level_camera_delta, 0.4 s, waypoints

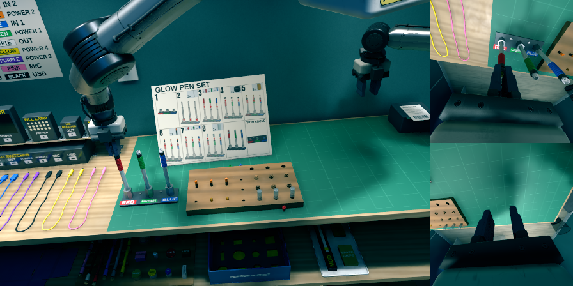R 448 521 1004, 0 100 0, 100 0 9, 32. L -361 566 842, 0 100 0, 100 0 1, 7. Base. Camera 770, -5 56 83, 100 9 0

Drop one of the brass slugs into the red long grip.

R500500500 L500500500500500500517 B500500500
